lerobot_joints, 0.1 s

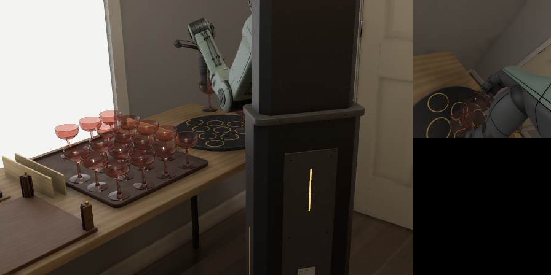R joints -9 32 92 -25 -96 35, 737 37 975, 0 0 -100, 82 -57 0, 75, tips 19 6 149, 31 100 150, 8 100 150, -14 52 68. Torso joints 651. Camera -1223 453 1509, 92 -19 -35, -21 -98 -3
{"j1.pos": -9.4, "j2.pos": 32.3, "j3.pos": 92.4, "j4.pos": -24.7, "j5.pos": -95.6, "j6.pos": 35.1, "grip.pos": 65, "thumb_x.pos": 19.4, "thumb_y.pos": 6.5, "thumb_z.pos": 148.8, "index_x.pos": 31.1, "index_y.pos": 100.0, "index_z.pos": 150.2, "middle_x.pos": 8.4, "middle_y.pos": 100.3, "middle_z.pos": 149.9, "ring_x.pos": -13.7, "ring_y.pos": 52.2, "ring_z.pos": 67.5, "t1.pos": 650.7}

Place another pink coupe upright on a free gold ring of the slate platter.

{"j1.pos": -4.6, "j2.pos": 32.0, "j3.pos": 90.4, "j4.pos": -23.4, "j5.pos": -92.4, "j6.pos": 33.8, "grip.pos": 52, "thumb_x.pos": 19.6, "thumb_y.pos": 19.6, "thumb_z.pos": 148.8, "index_x.pos": 30.6, "index_y.pos": 93.1, "index_z.pos": 150.1, "middle_x.pos": 8.3, "middle_y.pos": 93.0, "middle_z.pos": 148.8, "ring_x.pos": -13.7, "ring_y.pos": 52.3, "ring_z.pos": 67.6, "t1.pos": 650.8}
